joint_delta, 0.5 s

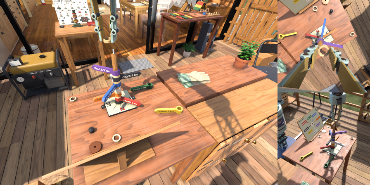R joints -2 38 76 -1 64 43, 926 24 414, 4 -1 -100, 65 76 1, 39. Torso joints 148. Base. Camera 350 144 617, 66 -32 -68, -41 -91 3

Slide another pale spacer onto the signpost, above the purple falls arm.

R514510494509519523491 B500500500
